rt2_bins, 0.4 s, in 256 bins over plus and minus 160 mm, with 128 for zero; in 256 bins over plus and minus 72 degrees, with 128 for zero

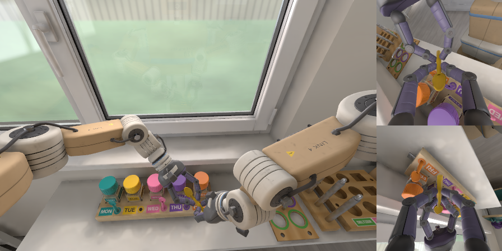R 334 -28 150, 37 33 -87, -76 65 -7, 6, tips 0 -11 146, 0 11 146. L 353 -3 156, -39 -65 -66, -60 72 -35, 5, tips 0 10 146, 0 -12 146. Base. Camera 107 4 653, 79 4 -61, 5 -100 0

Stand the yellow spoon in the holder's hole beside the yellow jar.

0 128 127 129 128 128 128 255 128 124 129 128 133 130 129 130 128 128 127 128 255 128 128 128 128 128 128 128 128 128
